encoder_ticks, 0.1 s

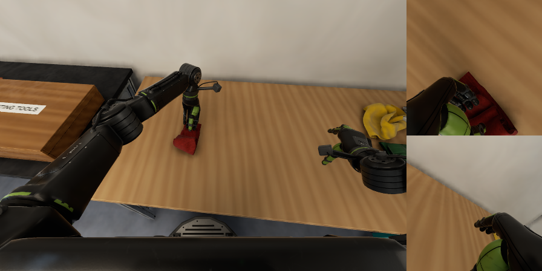R joints -6 112 -37 138 -3 -57 125, 374 -438 935, 31 -15 -94, 85 -40 35, 96, tips 15 -12 123, 21 105 124, 4 106 125, -12 107 122, -28 105 102. L joints 71 2 -70 43 67 -97 25, 515 46 862, -71 18 -68, -67 15 73, 32, tips 15 -23 124, 21 -70 125, 4 -71 125, -12 -71 122, -28 -73 109. Torso joints 431. Base. Head 0 54. Camera 96 -5 1390, 58 0 -81, 0 -100 0
1984,3319,1625,3615,2015,1394,3468,96,15,-12,123,21,105,124,4,106,125,-12,107,122,-28,105,102,2854,2070,1251,2535,2806,941,2328,32,15,-23,124,21,-70,125,4,-71,125,-12,-71,122,-28,-73,109,431,0,0,2048,2047,2666

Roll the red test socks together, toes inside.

1984,3319,1625,3616,2014,1393,3468,96,15,-12,123,21,105,124,4,106,125,-12,107,122,-28,104,102,2831,2147,1257,2717,2777,969,2409,36,15,-21,124,21,-72,125,4,-73,125,-12,-72,122,-28,-75,109,431,0,0,2048,2047,2666
